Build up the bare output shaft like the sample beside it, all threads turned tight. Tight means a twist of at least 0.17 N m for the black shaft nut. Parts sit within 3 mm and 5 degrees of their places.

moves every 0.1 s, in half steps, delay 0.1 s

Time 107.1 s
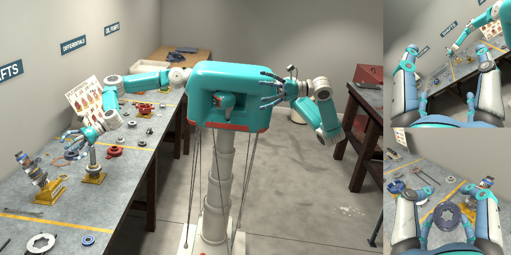C526 R390671539426544449485564576073t500460623i541500623m500546623r454500623e417635636 L577597541402514513512488599126t500573623i573500623m500427623r427500623e662648561

B490500500
B490500500
B491500500
B492500500
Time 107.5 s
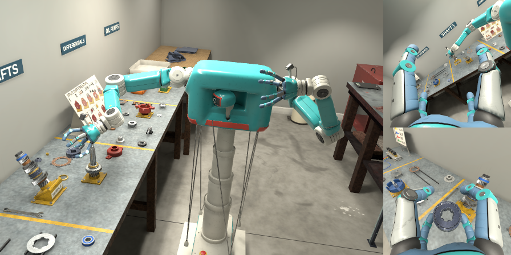C526 R391671543426544449485564576073t500460623i541500623m500546623r454500623e418635641 L577597545402514513512488599126t500573623i573500623m500427623r427500623e663648565

B493500500
B494500500
B495500500
B496500500
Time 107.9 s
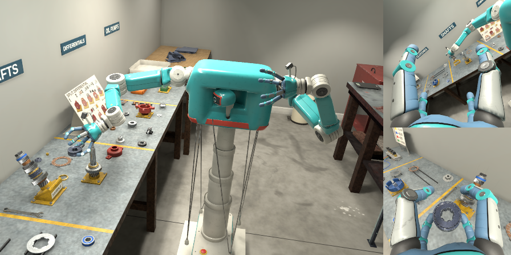C526 R391671546426544449485564576073t500460623i541500623m500546623r454500623e418635644 L578597549402514513512488599126t500573623i573500623m500427623r427500623e664648568

hold
hold
B499500500
B497500500
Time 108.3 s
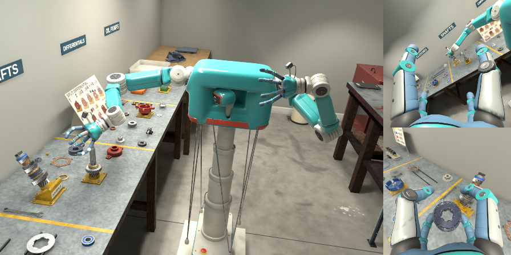C526 R392671547426544449485564576073t500460623i541500623m500546623r454500623e419635645 L578597550402514513512488599126t500573623i573500623m500427623r427500623e664648569

B495500500
B494500500
B493500500
B492500500
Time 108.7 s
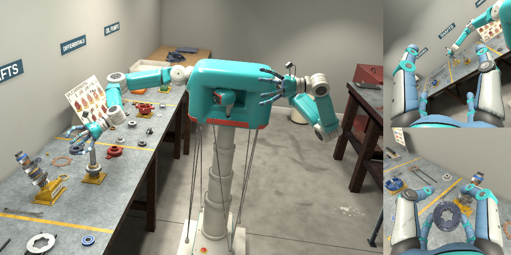C526 R392671549426544449485564576073t500460623i541500623m500546623r454500623e419635647 L578597552402514513512488599126t500573623i573500623m500427623r427500623e664648571

B491500500
B490500500
B490500500
B490500500
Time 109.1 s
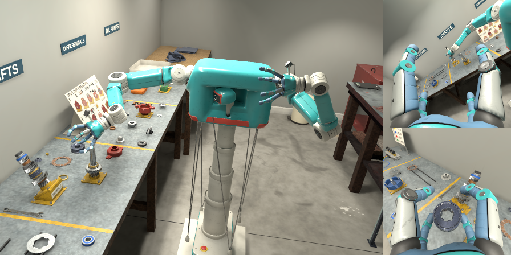C526 R392671553426544449485564576073t500460623i541500623m500546623r454500623e419635651 L579597555402514513512488599126t500573623i573500623m500427623r427500623e665648575

B490500500
B491500500
B491500500
B492500500
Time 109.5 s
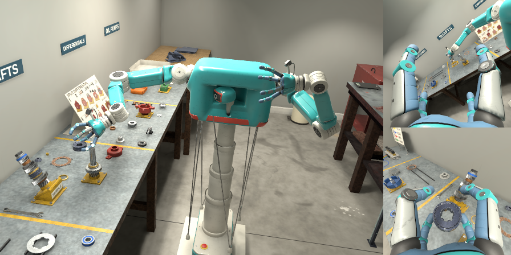C526 R393671557426544449485564576073t500460623i541500623m500546623r454500623e420635655 L580597560402514513512488599126t500573623i573500623m500427623r427500623e665648579

B493500500
B494500500
B496500500
hold
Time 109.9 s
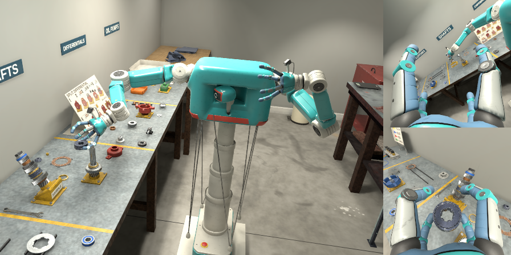C526 R394671560426544449485564576073t500460623i541500623m500546623r454500623e421635658 L580597563402514513512488599126t500573623i573500623m500427623r427500623e666648583

hold
B499500500
B497500500
B496500500
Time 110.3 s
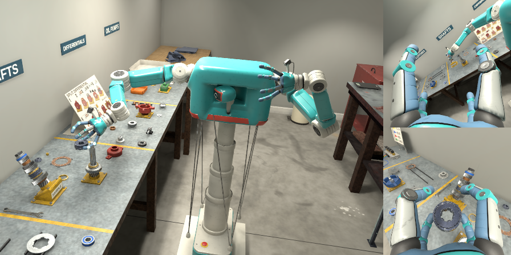C526 R394671561426544449485564576073t500460623i541500623m500546623r454500623e421635659 L580597563402514513512488599126t500573623i573500623m500427623r427500623e666648583

B495500500
B493500500
B492500500
B491500500
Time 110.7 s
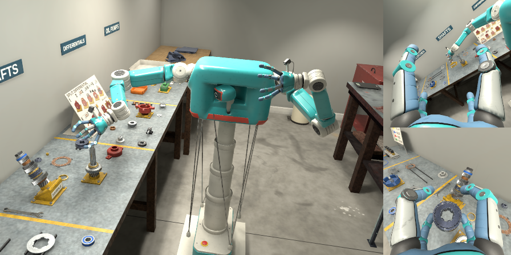C526 R394671563426544449485564576073t500460623i541500623m500546623r454500623e421635661 L580597565402514513512488599126t500573623i573500623m500427623r427500623e666648585

B491500500
R501496503 B490500500
B490500500
B490500500
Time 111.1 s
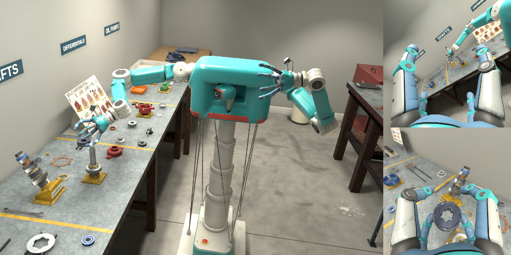C526 R395671567426544449485564576073t500460623i541500623m500546623r454500623e422635665 L581597570402514513512488599126t500573623i573500623m500427623r427500623e667648590

B490500501
B491500501
B492500501
B493500501
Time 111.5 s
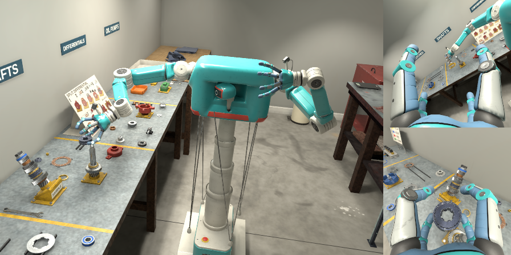C526 R395671572426544449485564576073t500460623i541500623m500546623r454500623e422635669 L582597574402514513512488599126t500573623i573500623m500427623r427500623e667648594

B494500501
B496500501
B497500501
hold
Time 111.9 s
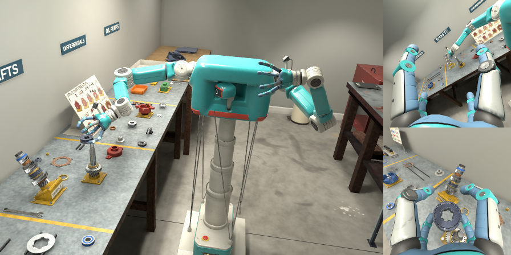C526 R396671574426544449485564576073t500460623i541500623m500546623r454500623e423635672 L582597577402514513512488599126t500573623i573500623m500427623r427500623e668648596

hold
B498500501
B496500501
B495500500
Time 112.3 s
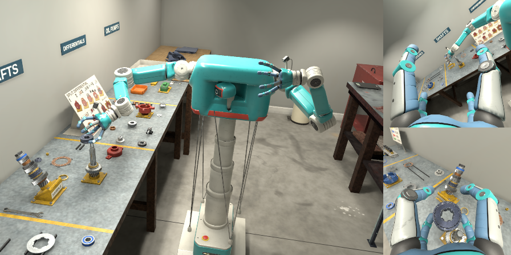C526 R396671574426544449485564576073t500460623i541500623m500546623r454500623e423635673 L582597577402514513512488599126t500573623i573500623m500427623r427500623e668648597

B494500500
B492500500
B491500500
B491500500
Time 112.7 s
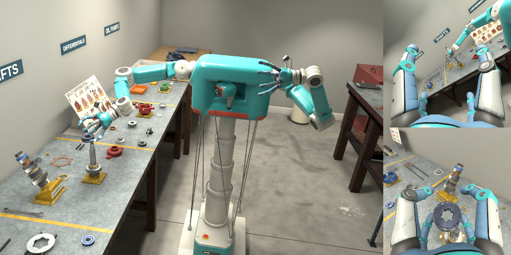C526 R396671577426544449485564576073t500460623i541500623m500546623r454500623e423635675 L583597580402514513512488599126t500573623i573500623m500427623r427500623e668648600

B490500500
B490500500
B490500500
B491500500
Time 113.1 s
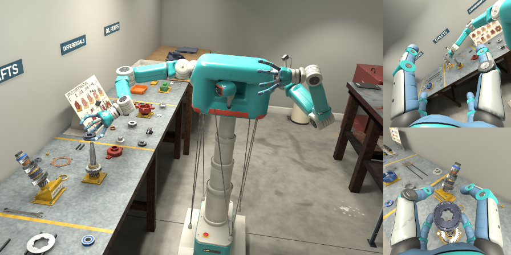C526 R397671582426544449485564576073t500460623i541500623m500546623r454500623e424635680 L583597584402514513512488599126t500573623i573500623m500427623r427500623e669648604

B491500500
B492500500
B493500500
B495500500
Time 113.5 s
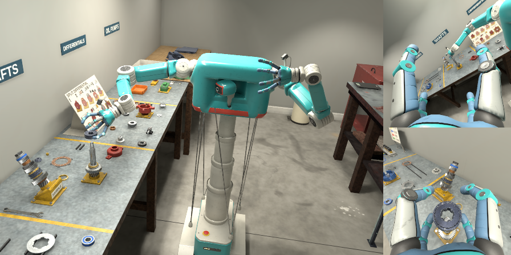C526 R397671586426544449485564576073t500460623i541500623m500546623r454500623e424635683 L584597588402514513512488599126t500573623i573500623m500427623r427500623e670648608

B497500500
B498500500
hold
hold
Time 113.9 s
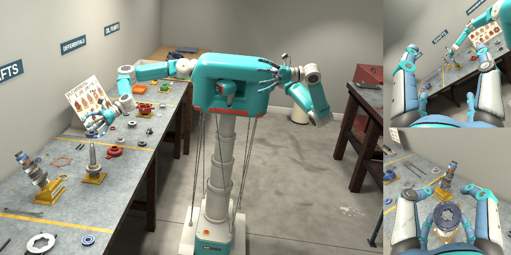C526 R398671587426544449485564576073t500460623i541500623m500546623r454500623e425635685 L584597590402514513512488599126t500573623i573500623m500427623r427500623e670648609

hold
hold
R506510496
R510520491500498500500
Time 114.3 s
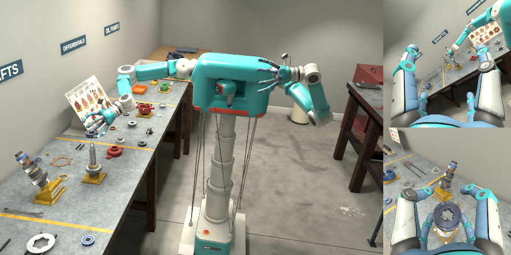C526 R398671587426544449485564576073t500460623i541500623m500546623r454500623e425635685 L584597590402514513512488599126t500573623i573500623m500427623r427500623e670648610

R507514494
hold
hold
hold
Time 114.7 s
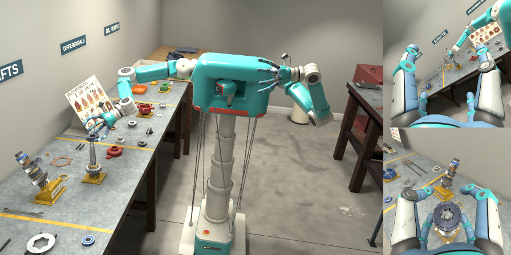C526 R399675586427544448484564576073t500460623i541500623m500546623r454500623e425637684 L584597590402514513512488599126t500573623i573500623m500427623r427500623e670648610

R496512498
R493532495
R494542498
R497542501
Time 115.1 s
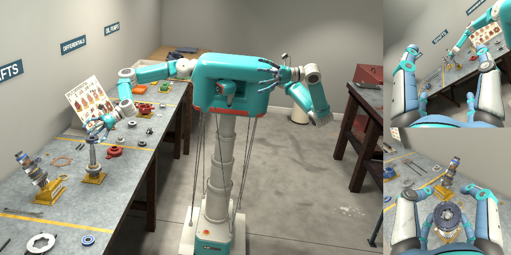C526 R398678585427544448484563576073t500460623i541500623m500546623r454500623e426639683 L584597590402514513512488599126t500573623i573500623m500427623r427500623e670648610

R501532503
R503522503
R501516503
R501514503
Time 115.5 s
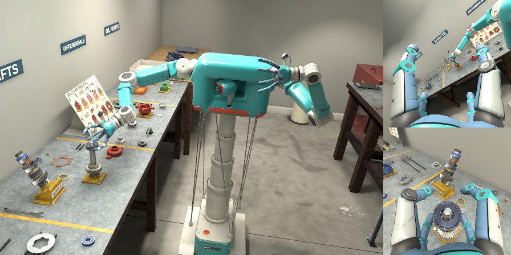C526 R398686585427544448484564576073t500460623i541500623m500546623r454500623e427644682 L584597590402514513512488599126t500573623i573500623m500427623r427500623e670648610

R501508503
hold
hold
hold
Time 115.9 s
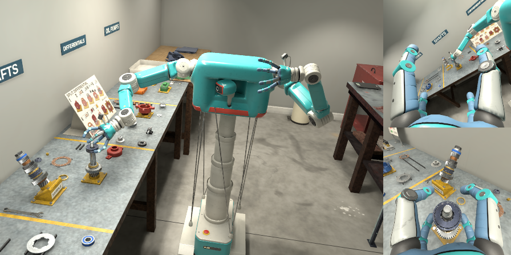C526 R398689585427544448484564576073t500460623i541500623m500546623r454500623e428645682 L584597590402514513512488599126t500573623i573500623m500427623r427500623e670648610

R499520502
R499546502
R501562503
R502560501
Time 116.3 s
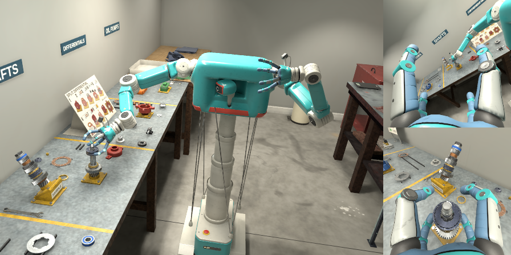C526 R398695585427544448484564576073t500460623i541500623m500546623r454500623e429648681 L584597590402514513512488599126t500573623i573500623m500427623r427500623e670648610

R501550503
R501536503
R501526503
R501518503
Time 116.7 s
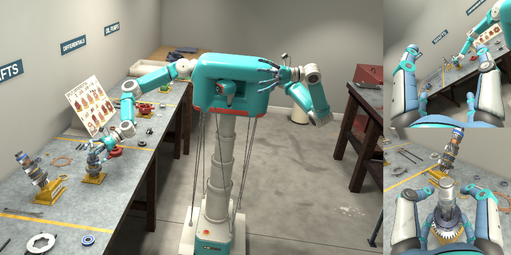C526 R398707585427544448484564576073t500460623i541500623m500546623r454500623e432655679 L584597590402514513512488599126t500573623i573500623m500427623r427500623e670648610

R501506503
hold
hold
R502500501
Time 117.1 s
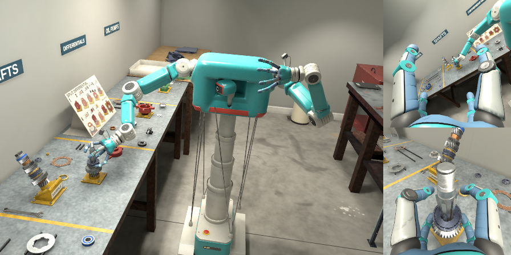C526 R398709585427544448484564575073t500460623i541500623m500546623r454500623e433656679 L584597590402514513512488599126t500573623i573500623m500427623r427500623e670648610

R502502501
R501502503
R499502502
R499502502
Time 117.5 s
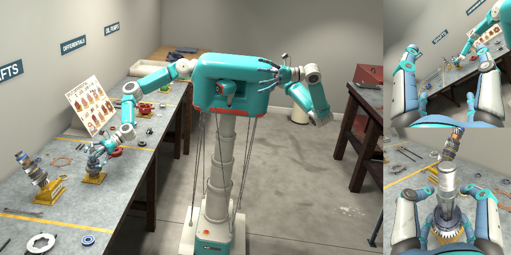C526 R398710585427543448484564575073t500460623i541500623m500546623r454500623e433657679 L584597590402514513512488599126t500573623i573500623m500427623r427500623e670648610

hold
Rt500494500i506500500m500463489r537500489
Rt500486500i514500500m500471494r529500494
R501500503t500484499i516500500m500475496r525500496
Rt500488499m500477497r523500497
Rt500494500m500479498r521500498
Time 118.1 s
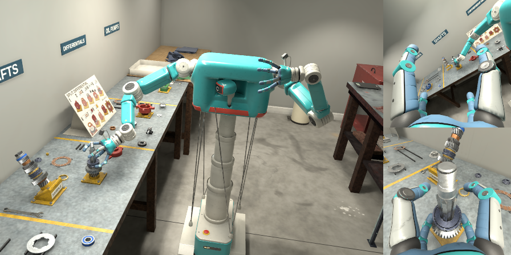C526 R398709585427543448484564575084t500448623i551500623m500546623r454500623e433656679 L584597590402514513512488599126t500573623i573500623m500427623r427500623e670648610

Rm500481499r520500498
Rm500483499r518500498
Rm500485499r516500499
Rm500487500r514500500
